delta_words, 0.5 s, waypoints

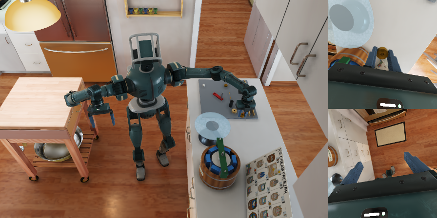R -355 1134 940, 15 91 -40, -99 15 -3, 110. L 505 1225 1092, 1 100 1, 100 -1 2, 28. Base. Camera 1507, 0 73 68, 100 0 0

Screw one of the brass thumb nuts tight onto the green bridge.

R near 1 tipaway 0 L down 1 near 1 tipaway 0 close 8 B616468346
